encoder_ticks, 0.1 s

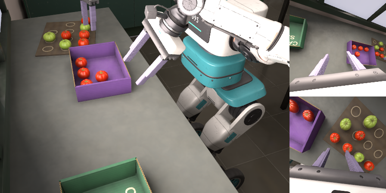R joints 124 61 -112 89 -75 95 10, 479 -391 98, 5 2 -100, 26 -97 0, 65. L joints 142 61 -111 109 -66 73 59, 481 222 224, 46 -32 -83, 10 -91 41, 75. Torso joints 215. Base. Camera 714 852 673, -30 -71 -63, -92 39 0
3464,2747,769,3058,1198,3134,2167,65,3666,2744,782,3288,1294,2874,2724,75,215,0,0,2048

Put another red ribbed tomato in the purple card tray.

3462,2793,770,3004,1170,3164,2062,65,3666,2744,782,3288,1294,2875,2724,75,215,0,0,2048
